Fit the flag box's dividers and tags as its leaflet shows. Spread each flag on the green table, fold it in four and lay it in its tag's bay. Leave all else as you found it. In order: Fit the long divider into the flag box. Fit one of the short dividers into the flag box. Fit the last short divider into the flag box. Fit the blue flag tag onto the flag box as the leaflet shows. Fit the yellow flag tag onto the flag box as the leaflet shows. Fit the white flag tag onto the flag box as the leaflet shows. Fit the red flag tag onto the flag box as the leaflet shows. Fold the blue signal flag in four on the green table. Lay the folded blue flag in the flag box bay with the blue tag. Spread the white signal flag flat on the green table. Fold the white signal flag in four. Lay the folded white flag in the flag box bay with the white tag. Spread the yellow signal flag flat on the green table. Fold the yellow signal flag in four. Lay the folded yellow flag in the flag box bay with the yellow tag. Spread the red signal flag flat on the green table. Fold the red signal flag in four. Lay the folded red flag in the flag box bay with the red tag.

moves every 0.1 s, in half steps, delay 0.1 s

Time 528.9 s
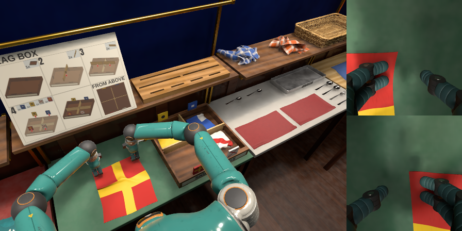C545 R448747423488597521548524415044t500469646i512529646m488530646e526670393 L407747400488597521452476585043t500531645i512470646m488471646e395671318

R494504511 L493502509
R494502511 L494502511i500500501m500499501
R494502511i500501501 L494500511
R494500511 L494500511
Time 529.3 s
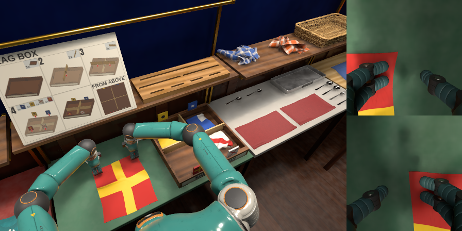C545 R447747425488597521548524415044t500469646i512529646m488530646e524670392 L406747402488597521452476585043t500531645i512470647m488470647e396671319

R494500513 L494500511m500499500
R494500513i500501501 L494500511
R494500511 L494500511
R493500509i500501500 L492500512
